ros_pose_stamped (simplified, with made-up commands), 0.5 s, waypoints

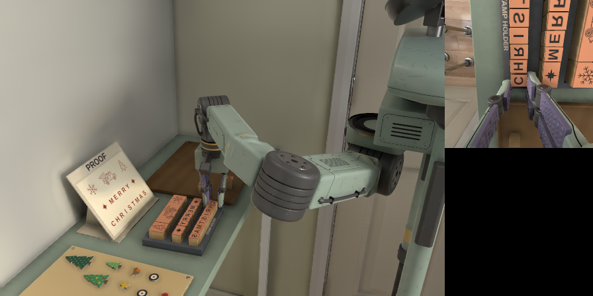R 592 74 41, 0 0 -100, 99 17 0, 21. Base. Camera 170 936 633, 38 -82 -42, -91 -42 0
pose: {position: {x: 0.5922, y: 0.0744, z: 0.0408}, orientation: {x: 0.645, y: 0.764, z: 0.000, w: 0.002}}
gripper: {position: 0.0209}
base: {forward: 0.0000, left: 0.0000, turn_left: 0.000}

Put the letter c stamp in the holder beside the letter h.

pose: {position: {x: 0.5922, y: 0.0745, z: 0.0409}, orientation: {x: 0.645, y: 0.764, z: 0.000, w: 0.002}}
gripper: {position: 0.0359}
base: {forward: 0.0001, left: 0.0000, turn_left: 0.000}
